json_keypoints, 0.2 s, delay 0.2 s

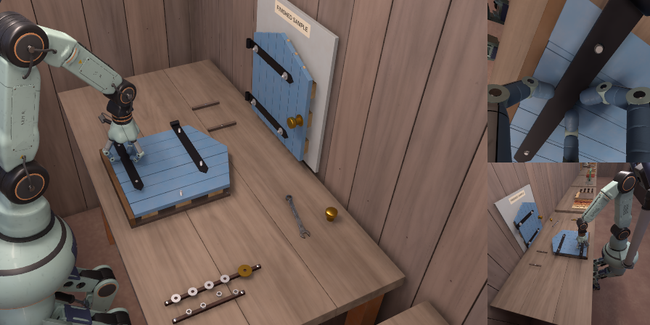R 270 113 54, -5 1 -100, 100 1 -5, 30, tips 0 -26 134, 16 14 132, -16 14 131. Base. Camera 51 -1123 1070, 35 68 -65, 89 -45 2
{"arm": {"points": [275.7, 112.2, 173.9, 244.8, 113.1, 55.3, 294.8, 113.4, 52.8], "thumb": [0.0, -26.5, 134.0], "index": [16.3, 13.9, 131.6], "middle": [-16.1, 13.9, 131.4]}, "base": [0.0, 0.0, 0.000]}

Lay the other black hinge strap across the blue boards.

{"arm": {"points": [275.4, 111.4, 166.4, 251.8, 112.4, 47.4, 287.3, 112.5, 45.6], "thumb": [0.0, -15.9, 128.5], "index": [11.9, 6.5, 127.3], "middle": [-11.5, 6.9, 127.7]}, "base": [0.1, 0.1, 0.000]}
